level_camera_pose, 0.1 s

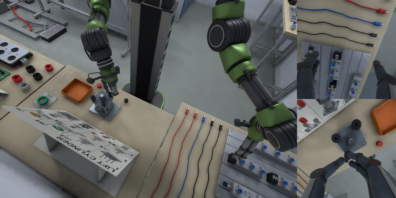R -107 582 427, 0 100 2, -59 -1 81, 7, tips 0 -13 146, 12 11 147, -12 12 147. L 436 586 225, 0 100 0, 36 0 93, 126, tips 0 75 145, 12 -74 147, -12 -74 147. Base. Camera 726, 9 82 56, 99 -10 0
R473645357500600502441499581007t500500500i500500500m500500500 L609646306500600500536500593126t500500500i500500500m500500500 B500500500

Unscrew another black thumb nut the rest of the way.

R473648356500600500433500575007i500501500 L609647306
